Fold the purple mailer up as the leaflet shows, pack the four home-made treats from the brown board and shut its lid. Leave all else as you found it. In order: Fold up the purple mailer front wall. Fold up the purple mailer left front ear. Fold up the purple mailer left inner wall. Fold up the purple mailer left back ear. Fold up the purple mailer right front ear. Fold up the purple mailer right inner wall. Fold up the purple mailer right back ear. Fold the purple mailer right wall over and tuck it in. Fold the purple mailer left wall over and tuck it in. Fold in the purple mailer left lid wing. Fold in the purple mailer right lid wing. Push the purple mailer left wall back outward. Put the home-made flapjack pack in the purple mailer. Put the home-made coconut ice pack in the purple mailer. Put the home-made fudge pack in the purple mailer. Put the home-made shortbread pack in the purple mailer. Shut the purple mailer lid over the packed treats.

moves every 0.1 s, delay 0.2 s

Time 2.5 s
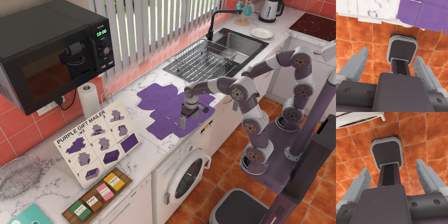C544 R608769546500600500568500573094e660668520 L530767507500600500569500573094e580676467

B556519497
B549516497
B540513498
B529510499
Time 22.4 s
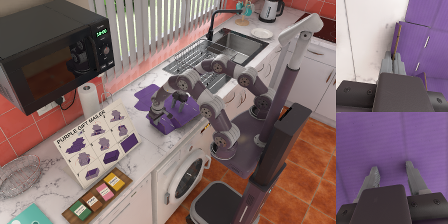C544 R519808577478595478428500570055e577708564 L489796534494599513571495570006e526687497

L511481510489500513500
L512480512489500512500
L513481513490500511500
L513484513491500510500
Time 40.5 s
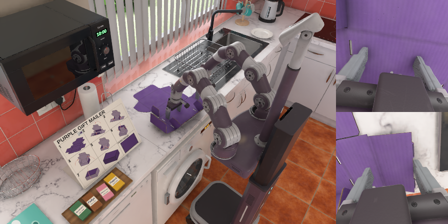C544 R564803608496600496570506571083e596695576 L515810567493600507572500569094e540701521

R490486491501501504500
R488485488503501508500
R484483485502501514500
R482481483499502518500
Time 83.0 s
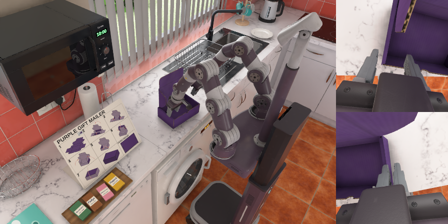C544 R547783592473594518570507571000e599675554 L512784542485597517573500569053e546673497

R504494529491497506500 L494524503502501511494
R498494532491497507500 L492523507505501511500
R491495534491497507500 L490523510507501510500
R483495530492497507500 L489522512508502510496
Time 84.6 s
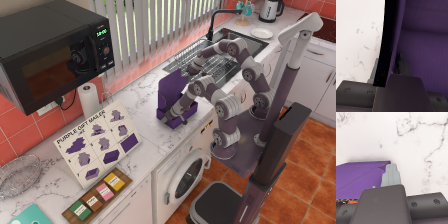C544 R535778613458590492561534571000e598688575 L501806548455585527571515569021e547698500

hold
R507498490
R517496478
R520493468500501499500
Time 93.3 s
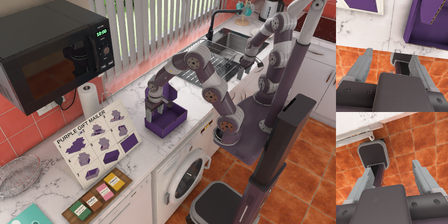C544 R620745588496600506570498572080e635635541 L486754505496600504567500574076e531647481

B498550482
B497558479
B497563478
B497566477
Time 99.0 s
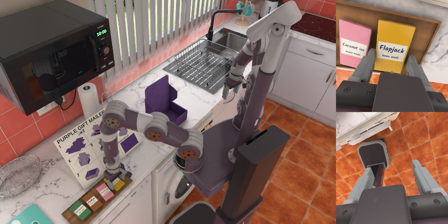C544 R592745542497600507580498560080e599635493 L439808436500600500564500577057e452682433

hold
hold
hold
L502476501
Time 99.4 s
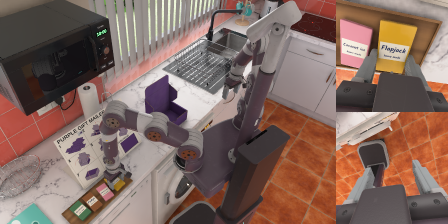C544 R592745542497600507580498560080e599635493 L439808436500600500564500577057e452682433

L505454504
L514446512
L524453522
L532464532
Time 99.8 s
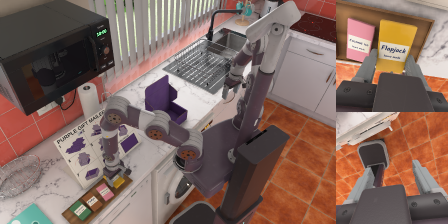C544 R592745542497600507580498560080e599635493 L439799436500600500564500577057e457673433

L537475538
L539486542
L540493543
L540496544
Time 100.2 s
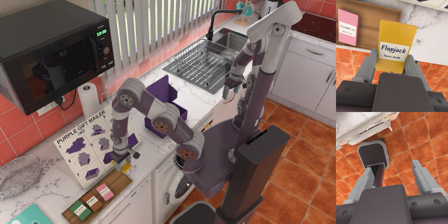C544 R592745542497600507580498560080e599635493 L451784449499600499564501577057e469659442

L539496545
L539497546
L539498546
L538498547
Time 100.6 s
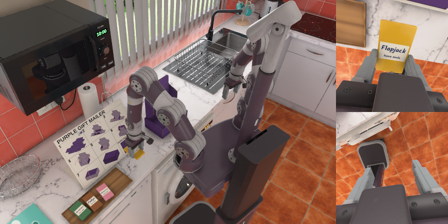C544 R592745542497600507580498560080e599635493 L466781467499600499564501577057e480656457

L537498547
L536498547
L536499547502500499500
L536499548
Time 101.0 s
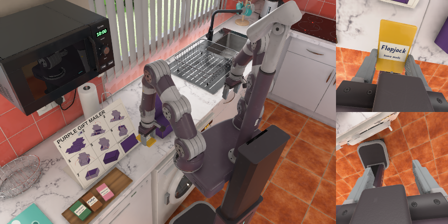C544 R592745542497600507580498560080e599635493 L480781487499600499564501577057e492657470

L535499549503501500500
L532500551505502501500
L529502552507503501500
L528504552506502501500
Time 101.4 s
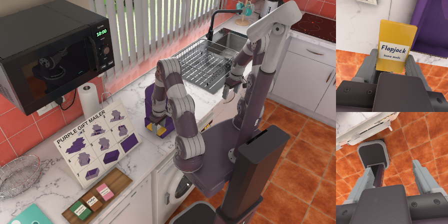C544 R592745542497600507580498560080e599635493 L494781507499600500564501577057e504660479

L528505552504502500500
L528507551501501499500
L528509549498500499500
L524516546496500498500
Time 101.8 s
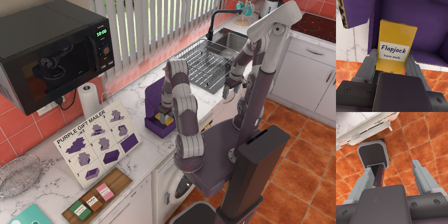C544 R592745542497600507580498560080e599635493 L505783530497600506566497575057e513667488

L518524542496500498500
L507537529
L498544515
L496539504501500500500
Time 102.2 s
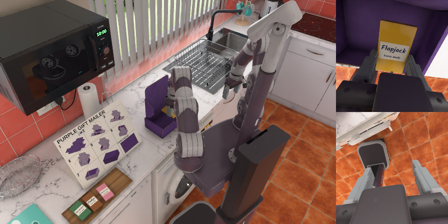C544 R592745542497600507580498560080e599635492 L514790549499600500566501575057e518685498

L497528500
L499518499
L500512499
L500506499
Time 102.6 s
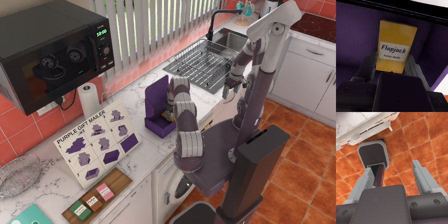C544 R592745542497600507580498560080e599635492 L513805553500600499566501575057e517701502

hold
hold
L500500498500500500510
hold
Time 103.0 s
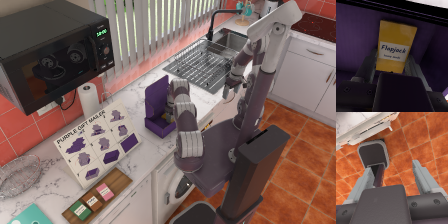C544 R592745542497600507580498560080e599635492 L513809554500600500566500575057e517704502

hold
hold
L499497499
L499491499
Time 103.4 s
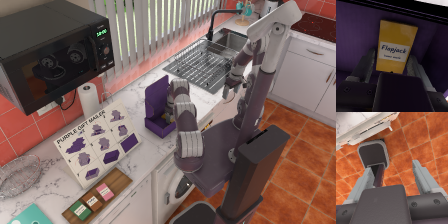C544 R592745542497600507580498560080e599635492 L513809553500600500566500575067e517704502

L500485499
L500482499
L500478498
L502465493
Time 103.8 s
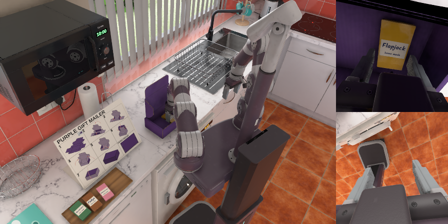C544 R592745542497600507580498560080e599635492 L513805554500600500566500575067e517702502

L502453486
L496455474
L488466461
L478479453
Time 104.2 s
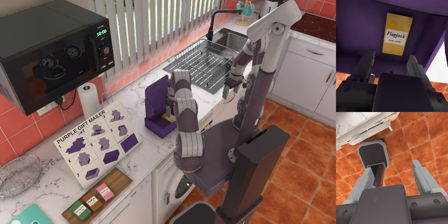C544 R592745542497600507580498560080e599635492 L513790550500600501566500575067e518688499

L471487450
L467492450
L466495450
L466497450
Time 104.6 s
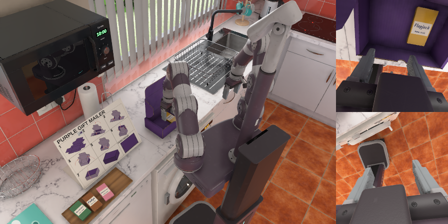C544 R592745542497600507580498560080e599635493 L505782531500600501566499575067e513671490

L466497450
L466498450499501500500
L466500450
L466501450499502501500
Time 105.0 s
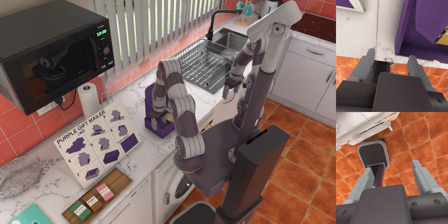C544 R592745542497600507580498560080e599635493 L491781511500600501567499575067e504662481

L466500450
L466500450499502501500
L466501449
L466501450499502501500
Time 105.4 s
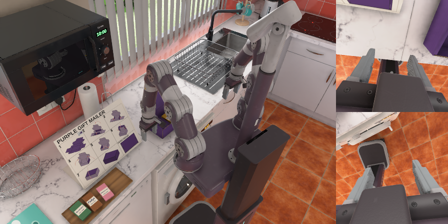C544 R592745542497600507580498560080e599635493 L478781491500600501568499573067e493659471

L466501450499502500500
L465502451499502500500
L464502451499502501500
L464503451
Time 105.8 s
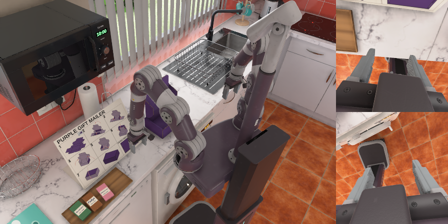C544 R592745542497600507580498560080e599635493 L465781470501600501570499571067e482657458

L464503452499502501500
L464503452
L462503453499502501500
L461504454499502501500
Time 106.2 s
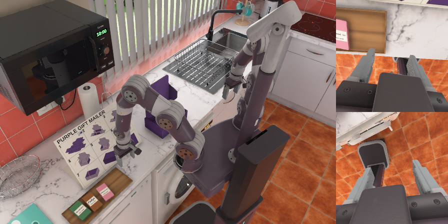C544 R592745542497600507580498560080e599635493 L450783450501600501572499569067e472659444

L460506456
L457511462
L457515470
L472512482
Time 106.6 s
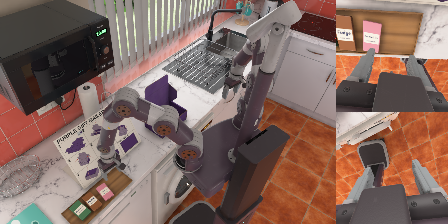C544 R592745542497600507580498560080e599635493 L435785432501600501574499568067e464663430

hold
hold
L501498500
L501501499500501501494
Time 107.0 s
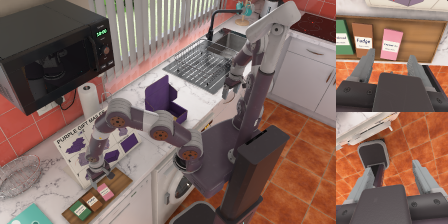C544 R592745542497600507580498560080e599635493 L425789426500600500574499568067e458670424

L502513497
L504526495500500500500
L504532495
L503531497
